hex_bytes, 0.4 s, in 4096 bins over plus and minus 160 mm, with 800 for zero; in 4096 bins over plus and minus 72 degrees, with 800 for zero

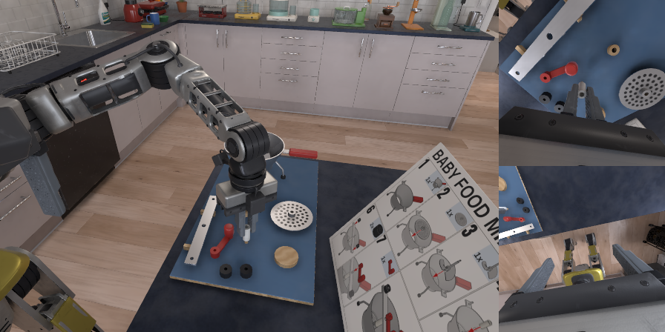R -213 216 181, 0 100 0, -18 0 -98, 110. L 1 475 462, 0 100 0, 88 0 47, 15. Base. Camera 1438, 1 57 83, 100 -2 0

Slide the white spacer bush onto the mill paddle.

80080080080080080000090C8AE53F800800800FFF800800800
